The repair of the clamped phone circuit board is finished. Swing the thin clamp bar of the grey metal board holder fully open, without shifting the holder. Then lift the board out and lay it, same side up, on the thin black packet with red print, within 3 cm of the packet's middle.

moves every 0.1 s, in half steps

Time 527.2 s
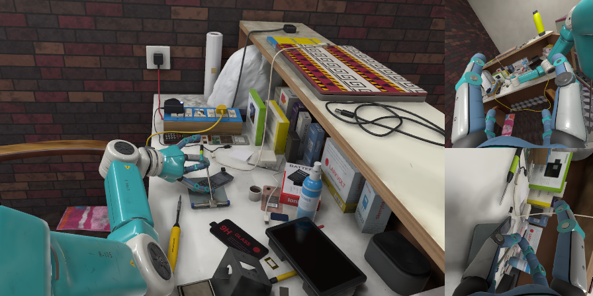C531 R499616432581533549553424463000t500496621i575500622m500507622r434500625e477602337 L360542351597507522523471407126t500573623i573500623m500427623r427500623e261584308

Rr496500499
Rt500515488i506500497m500474478r485500494
R506526499t500499498i514500492m500494494r476500488
Rt500488502i517500490m500509500r477500489
Rt500486503i515500490m500512501r470500483
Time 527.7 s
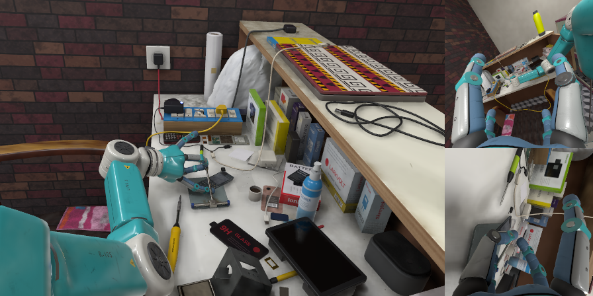C531 R499616432581532549553424463007t500486623i589500614m500507620r434500625e477602337 L360542351597507522523471407126t500573623i573500623m500427623r427500623e261584309

Rt500490501i510500492m500515504r467500481
Rt500495500m500508502r465500478
Rt500499500m500503501r463500476
Rt500502500r462500473
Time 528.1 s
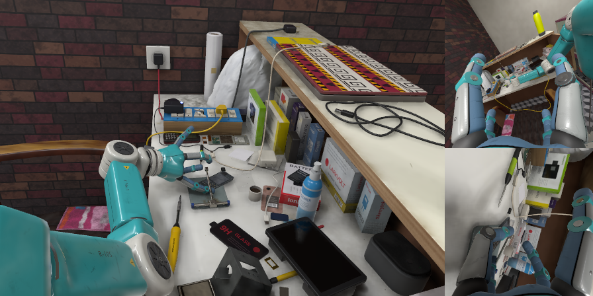C531 R499616433581531550553424462024t500480623i596500609m500518623r431500624e477602337 L360542351597507522523471407126t500573623i573500623m500427623r427500623e261584309

R509532495505500511500i501500500r460500469
R507532493r459500467
R507534491r458500464
Rr457500461
Rr456500458
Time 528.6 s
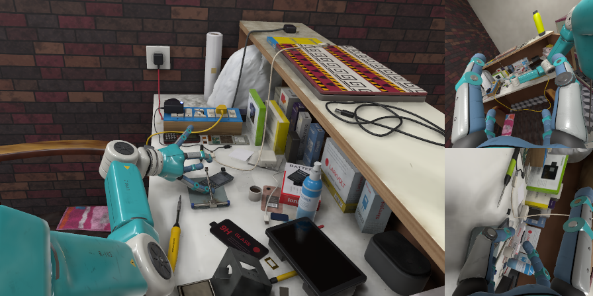C531 R499615433580530551553424462022t500482623i596500608m500518623r428500623e477602337 L360542351597507522523471407126t500573623i573500623m500427623r427500623e261584309

R507538489r455500457
Rr455500455
Rr454500453
Rr454500451
Rr453500449
hold
R510538487
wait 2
R510542487499502512500
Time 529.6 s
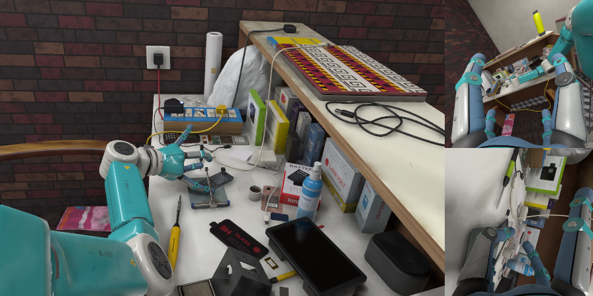C531 R499615434580530552553424463022t500482623i596500608m500518623r427500622e477601337 L360542351597507522523471407126t500573623i573500623m500427623r427500623e261584309

R509544489495500509500
R509544489493500509500
R511544489493500509500
R514544488493502511500
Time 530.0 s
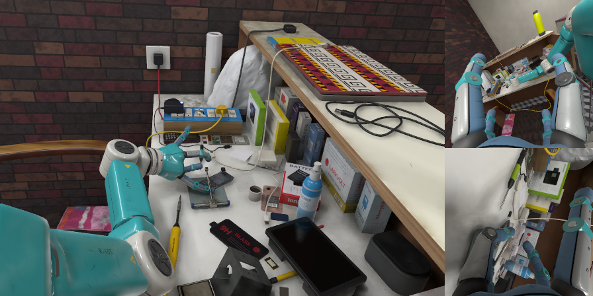C531 R498616435579532552553421469022t500482623i596500608m500518623r425500622e477601337 L360542351597507522523471407126t500573623i573500623m500427623r427500623e261584309

R514546484493504511500
R514546484493504511500
R514546482492504513500
R514546482492504513500
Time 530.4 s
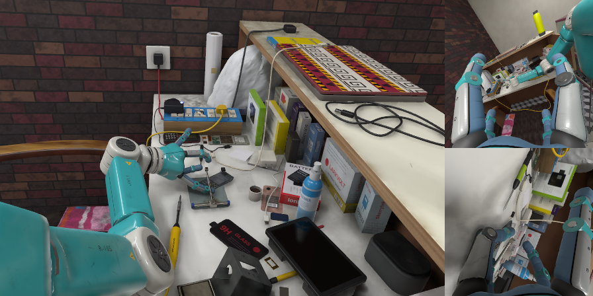C531 R498617435579536550553420474022t500482623i596500609m500518623r427500622e477600339 L360542351597507522523471407126t500573623i573500623m500427623r427500623e261584309

R515546480493506511500
R515544480495506511500
hold
hold
R515544478
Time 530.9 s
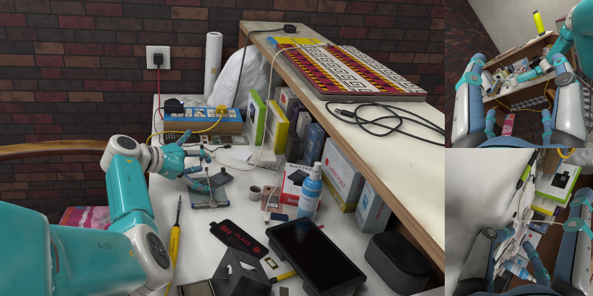C531 R498617435579538549553419477022t500482623i596500609m500518623r427500622e476600339 L360542351597507522523471407126t500573623i573500623m500427623r427500623e261584309

R517546478501508512500
R517550478499510512500
R517552478499510512500
R517552476501510512500
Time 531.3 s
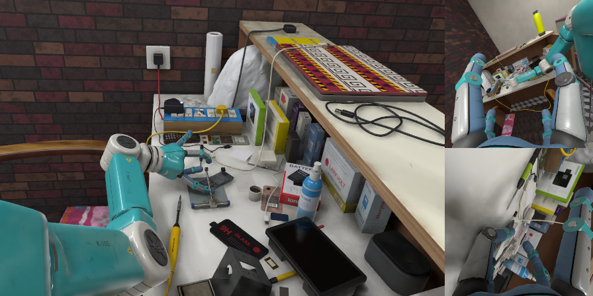C531 R498618435580538547552418477022t500482623i596500609m500518623r428500622e475599340 L359542351597507522523471407126t500573623i573500623m500427623r427500623e261584309

R517552476500512514500
R519552474498514514500
R519554474498514514500r452500449
R520554472500512514500
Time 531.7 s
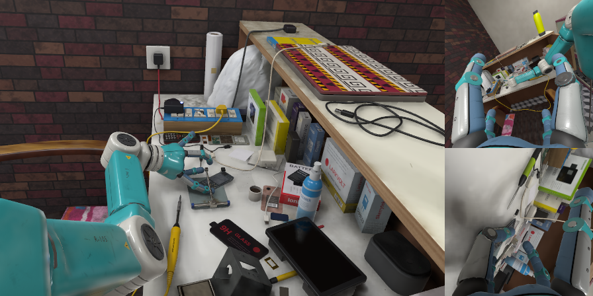C531 R499618435582539542551418476022t500482623i596500609m500518623r431500623e474598342 L359542351597507522523470407126t500573623i573500623m500427623r427500623e261584309

R520552472500512514500
R520554472498514514500
R520554472498512514500
R518554472500510514500
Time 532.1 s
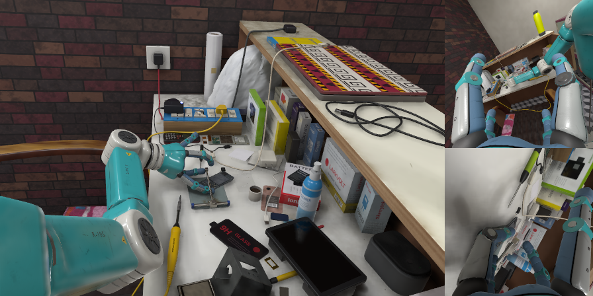C531 R500619434583541537551418475022t500482623i596500609m500518623r434500624e472597344 L359542351597507522523470407126t500573623i573500623m500427623r427500623e261584309

hold
hold
R517552474502510512500
R521550474502514514500
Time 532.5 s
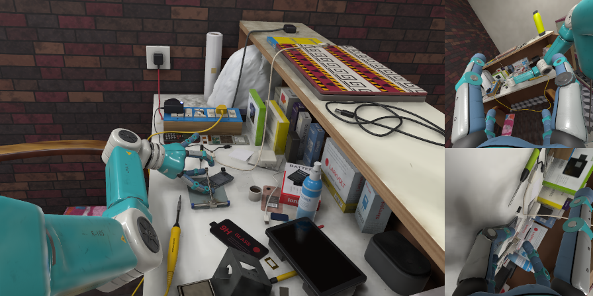C531 R500619434584541535551418474022t500482623i596500609m500518623r435500625e472596345 L360542351597507522523471407126t500573623i573500623m500427623r427500623e261584309

R521550476502514516500
R521550474504516515500
R521550474504516515500
R519550474504514515500
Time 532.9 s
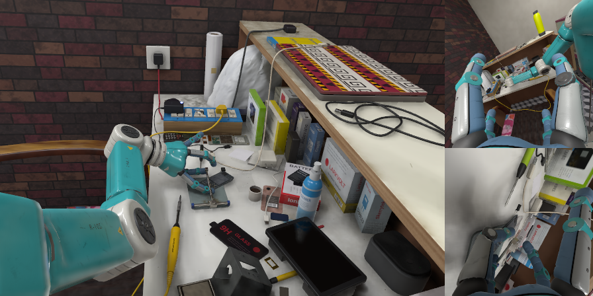C531 R501619434585543530551420469022t500482623i596500609m500518623r435500625e470594347 L360542351597507522523471407126t500573623i573500623m500427623r427500623e261584309

R519550474504514513500
R519550474504512513500
hold
hold
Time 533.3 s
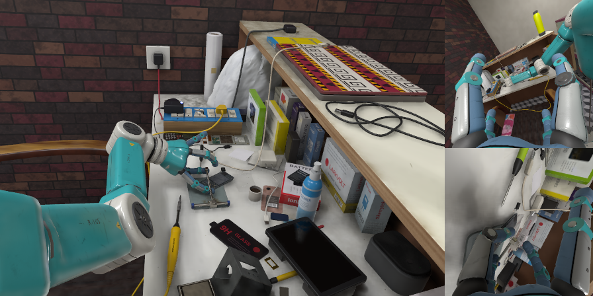C531 R502618434586544526551421466022t500482623i596500609m500518623r436500625e469593349 L359542351597507522523471407126t500573623i573500623m500427623r427500623e261584309

R515550474503506510500
hold
hold
hold
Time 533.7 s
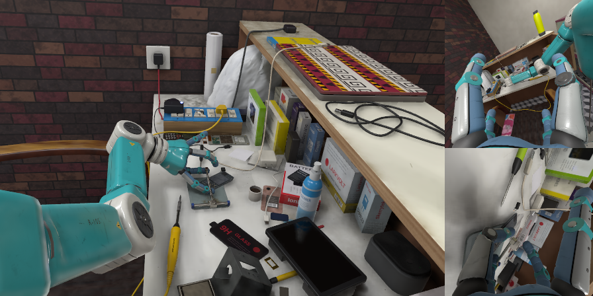C531 R502618434586545526552422465022t500482623i596500609m500518623r436500625e469593349 L360542351597507522523471407126t500573623i573500623m500427623r427500623e261584309

R515552474503506510500
hold
R516552472
R514552471503506510500
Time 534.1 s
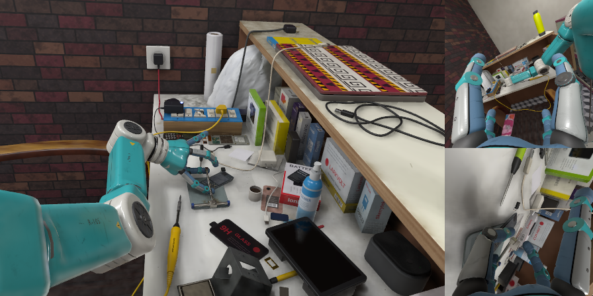C531 R502618434585545526552422464022t500482623i596500609m500518623r436500625e469593349 L360542351597507522523471407126t500573623i573500623m500427623r427500623e261584309

hold
hold
R514552471
hold
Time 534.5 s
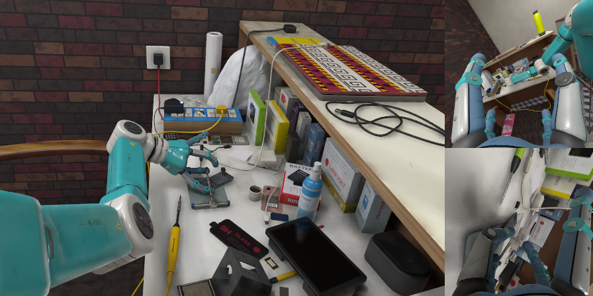C531 R502618433585545526552423464022t500482623i596500609m500518623r437500625e469593348 L360542351597507522523471407126t500573623i573500623m500427623r427500623e261584309

hold
hold
R516552472501508510500
hold
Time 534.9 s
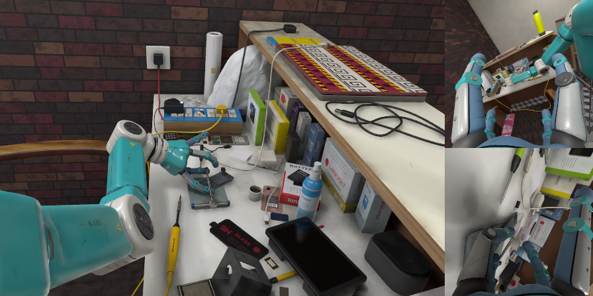C531 R502618433586545525552423463022t500482623i596500609m500518623r438500625e469593348 L360542351597507522523471407126t500573623i573500623m500427623r427500623e261584309

R514554471
R514554469
R514552469505506511500
R514550471509506511500
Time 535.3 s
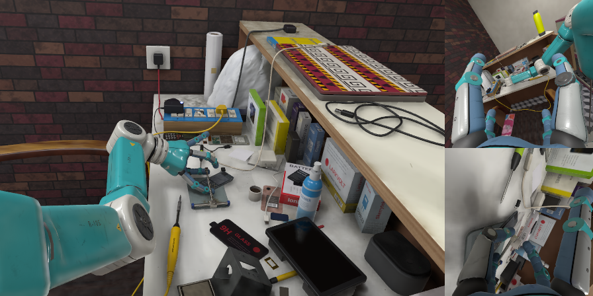C531 R503618433586545525552423462022t500482623i596500609m500518623r440500626e469593348 L360542351597507522523471407126t500573623i573500623m500427623r427500623e261584309

R514548471509504509500
R504502500500500500500
hold
hold
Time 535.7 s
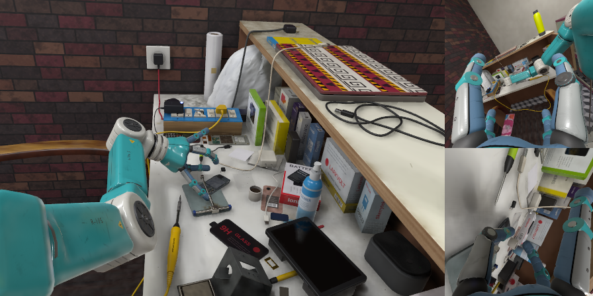C531 R503617434586544525550422462022t500482623i596500609m500518623r399500603e469592349 L360542352597507522523470407126t500573623i573500623m500427623r427500623e261584309

Rr481500464
Rr484500467
Rr485500470
Rr486500472
